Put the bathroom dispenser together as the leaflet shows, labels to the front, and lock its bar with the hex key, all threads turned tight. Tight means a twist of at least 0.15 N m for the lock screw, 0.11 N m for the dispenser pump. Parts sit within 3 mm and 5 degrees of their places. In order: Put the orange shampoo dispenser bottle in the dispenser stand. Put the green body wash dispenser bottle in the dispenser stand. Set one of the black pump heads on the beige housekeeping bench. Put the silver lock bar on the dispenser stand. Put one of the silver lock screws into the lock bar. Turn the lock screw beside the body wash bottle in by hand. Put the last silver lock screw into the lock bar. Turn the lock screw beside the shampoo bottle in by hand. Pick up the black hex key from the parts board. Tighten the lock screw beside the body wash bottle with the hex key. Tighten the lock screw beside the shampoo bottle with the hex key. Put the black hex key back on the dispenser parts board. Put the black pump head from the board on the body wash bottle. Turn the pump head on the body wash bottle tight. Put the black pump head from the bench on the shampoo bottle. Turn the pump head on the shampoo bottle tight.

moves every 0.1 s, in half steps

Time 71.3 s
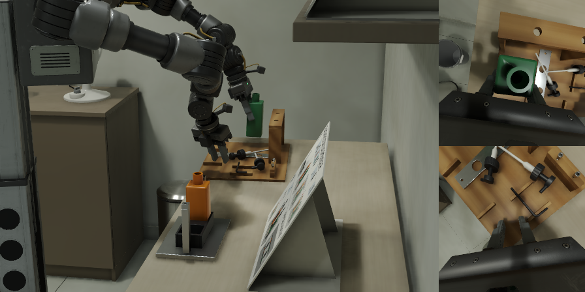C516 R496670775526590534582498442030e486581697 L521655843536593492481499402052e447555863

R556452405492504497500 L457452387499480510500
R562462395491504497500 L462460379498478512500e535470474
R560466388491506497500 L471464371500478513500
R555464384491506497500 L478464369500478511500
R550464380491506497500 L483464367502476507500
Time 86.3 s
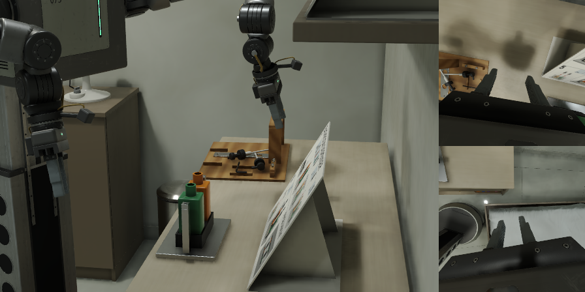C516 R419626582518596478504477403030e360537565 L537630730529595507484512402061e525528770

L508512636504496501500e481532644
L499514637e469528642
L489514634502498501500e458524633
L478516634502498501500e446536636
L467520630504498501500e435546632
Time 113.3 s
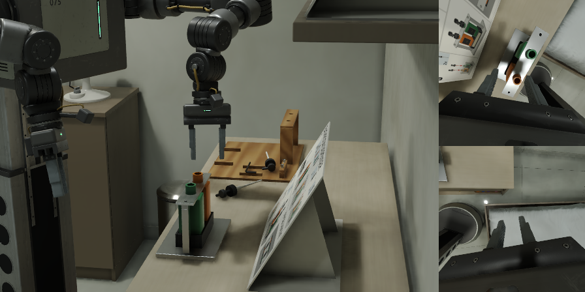C516 R418626581518596478504477403030e360537565 L490633661501598482401499487056e517548722

L596488570494424500500e535482587
Re500500500 L601500580492416499500e535504599
L597510587488414498500e530512602
L597514593486410497500
L589516597484412497500
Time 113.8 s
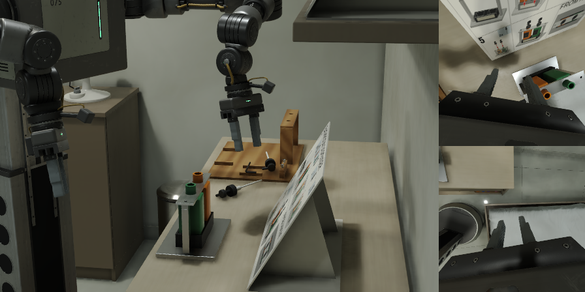C516 R419626582518596478504477403030e360537565 L516633682517596479436495423056e525548747

L581518600484414498500
L575522607485414501500
L567526610485414505500
L559532616486412510500e491514599
L552534618489414513500
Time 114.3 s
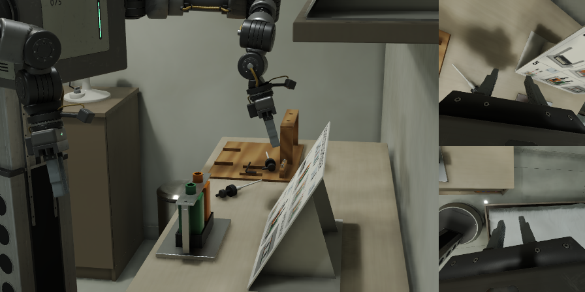C516 R419626582518596478504477403030e360537565 L533640710527595484508482402056e526553774

L543538619492414518500
L536542621492414523500
L527544622494414523500
L518546623495416526500
L511550620497416527500
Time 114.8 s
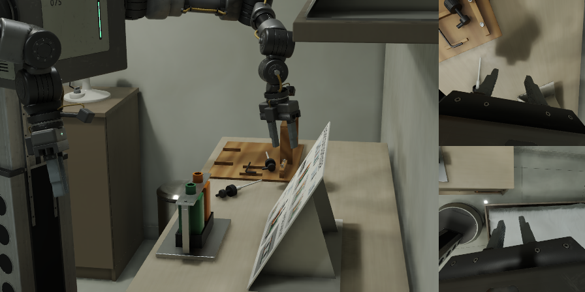C516 R419626582518596478504477403030e360537565 L541651741514599496576486436056e521558796

L506554621498416525500
L502552611500420519500
L497548601501428515500
L494538578500444511500
L495526551500464506500
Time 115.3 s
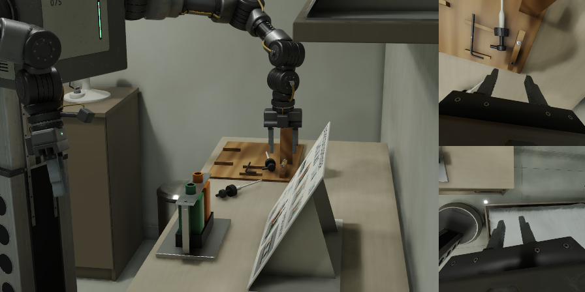C516 R419626582518596478504477403030e360537565 L541663766501600500600499493056e514562810

L497514527501480503500
L501506509
L501502503500498500500
L500500500
hold
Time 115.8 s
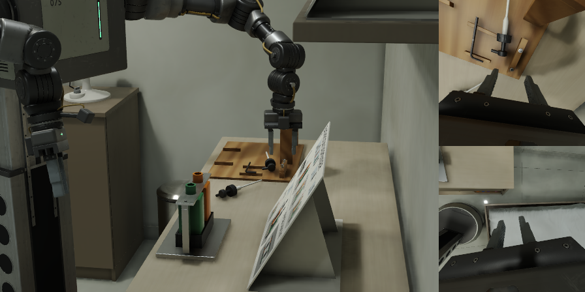C516 R419626582518596478504477403030e360537565 L541665768500600500600500499056e513562811

L500500500500500500470e502492494
L500506500
L498514499
L498526499
L501532498
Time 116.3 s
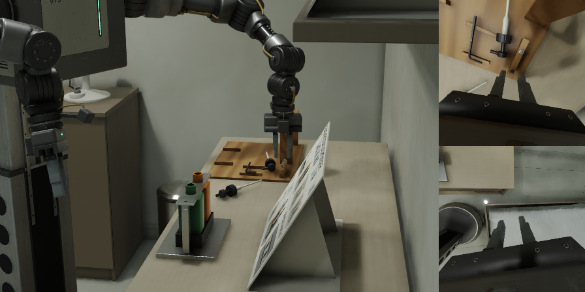C516 R419626582518596478504477403030e360536565 L541668768500600500600500499026e514563810

L500534500500502500500
L500530500
L500522500
L500512500
hold
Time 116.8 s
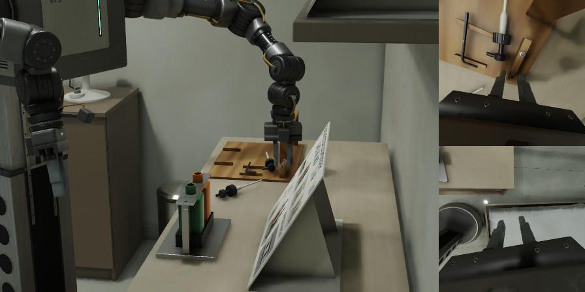C516 R419626582518596478504477403030e360536565 L541674768500600500600500498026e514566807

hold
L500500500
hold
hold
L500500500500500500474
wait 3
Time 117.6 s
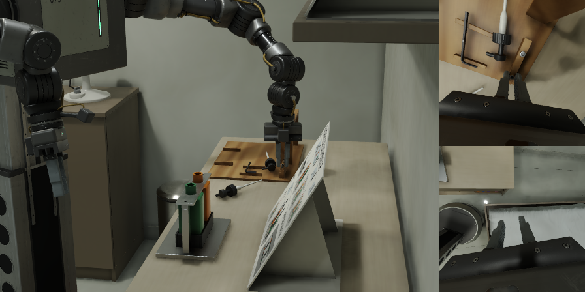C516 R419626582518596478504477403030e360536565 L541674768500600500600500498009e514566807

hold
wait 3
L500496500
L500492500
L500482500
L500474500
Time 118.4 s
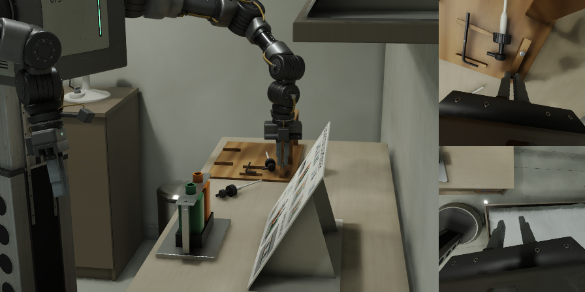C516 R419626582518596478504477403030e360536565 L541672768500600500600500498009e514565808

L500464494500498500500
L504456482501496498500
L506446464501494498500
L510438446499492496500
L513432422498488493500
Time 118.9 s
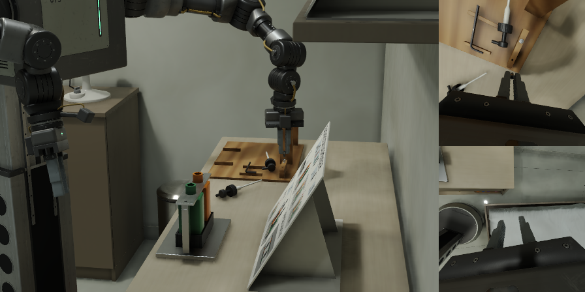C516 R419626582518596478504477403030e360536565 L542661762502600500600498502009e515561808

L515428403497484490500
L511430389494482487500e529482442
L507432382493482485500e530480432
L502438378490482482500e530476428
L497442376488482481500e528468425
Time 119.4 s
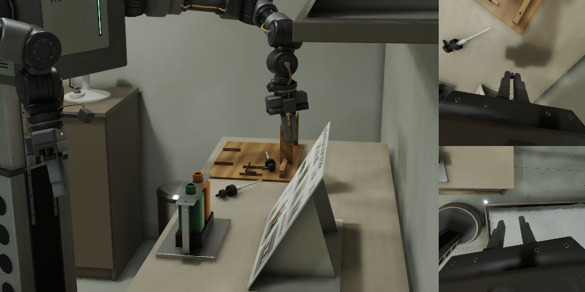C516 R419626582518596478504477403030e360536565 L545643734514599495598487517009e522556793

L489448373484482484500e525466416
L481452373483482488500e521470410
L471460371482482492500e516478406
L462466372482482496500e512474400
L455472374483484500500e505472396
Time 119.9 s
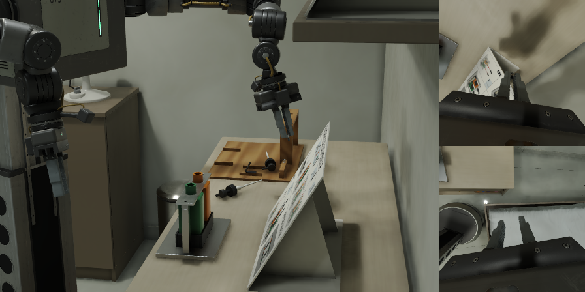C516 R419626582518596478504477403030e360536565 L539632701526595484592481535009e527549770

L448476376487484506500e500480390
Re502500501 L437484378492482512500e491476380
L430490385495482515500e483476378
L423494386500482519500e473484372
L417500393504482520500e465502376
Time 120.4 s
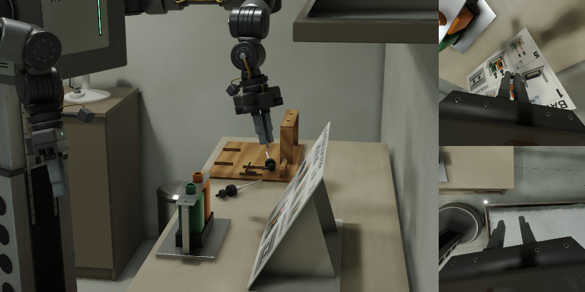C516 R419626582518596478504477403030e361536565 L522628671519597482586493550009e523543739

L408508398507482522500e452494371
L406512406510484520500e442490374
L402518411513484517500e432496374
L398522416512482515500e421504381
L398530422511482510500e419518391
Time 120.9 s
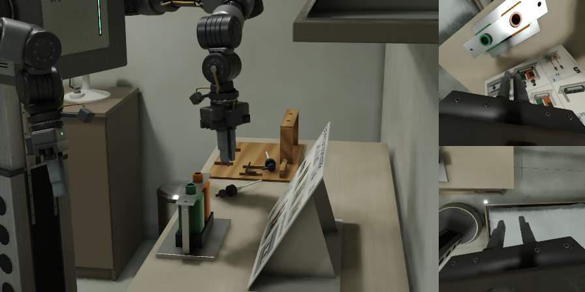C516 R419626582518596478504477403030e361536565 L498632647504600493578501563009e508542707

L401538432510484508500e417532403
L414540442506488506500e426536421
L427544455503490503500
L451534470502492501500
L472522484
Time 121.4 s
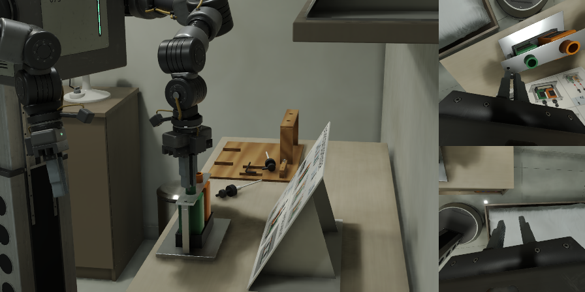C516 R419626582518596478504477403030e360536565 L477642633500600500570500571009e489551689

L489510494500498500500
hold
L500500500
hold
hold
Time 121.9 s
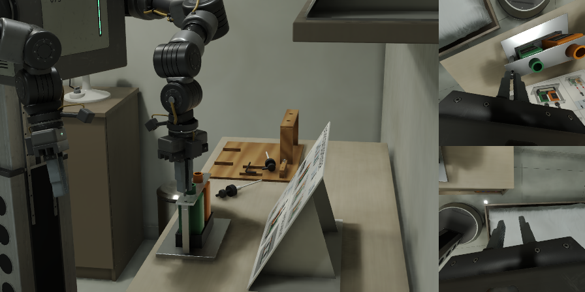C516 R419626582518596478504477403030e360536565 L476643632500600500569500572009e488552688

L500502500
L500506500
L502508501499500502500
L502510501
L502510501
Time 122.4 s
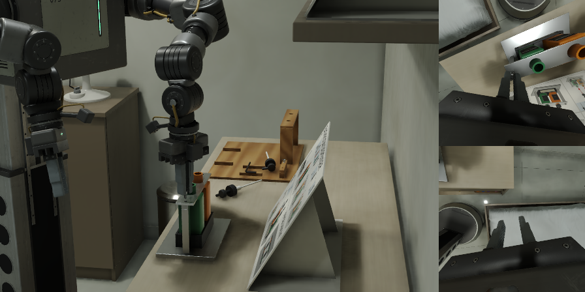C516 R419626582518596478504477403030e360536565 L476645632499600500569501572009e488553688

L500510500
L500508500
L500506500
L502506501
L502508501
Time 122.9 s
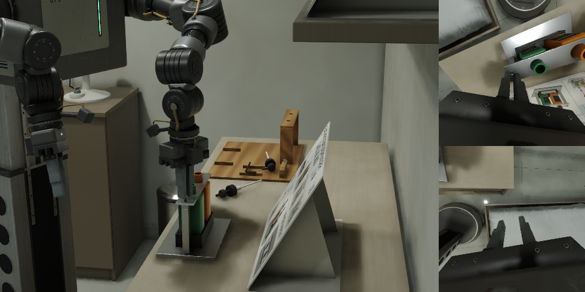C516 R419626582518596478504477403030e360536565 L476647632499600499569501572009e487555688

L500510500
L500510500
L500508500
L500500500
hold
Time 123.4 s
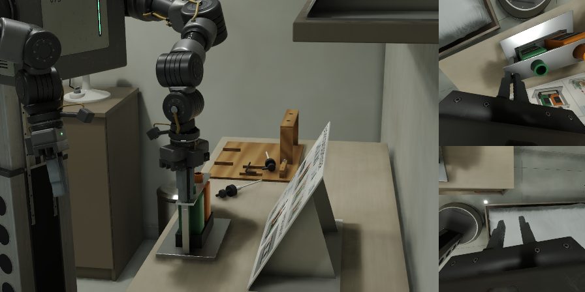C516 R419626582518596478504477403030e360536565 L476648632500600500569501572008e487556688

hold
hold
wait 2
L498500499500504500500
L498500499500524500500
L498502499500550500500
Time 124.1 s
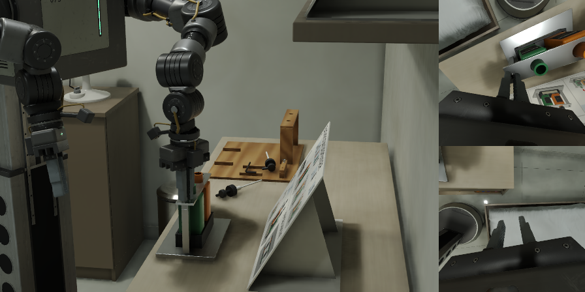C516 R419626582518596478504477403030e360536565 L476648632499600500574501568008e487555687

L498502499500582500500
L497502501498608499500
L499502502498622499500e496466492
L499502502500624500500e493474495
L499502502501624498500e493488495
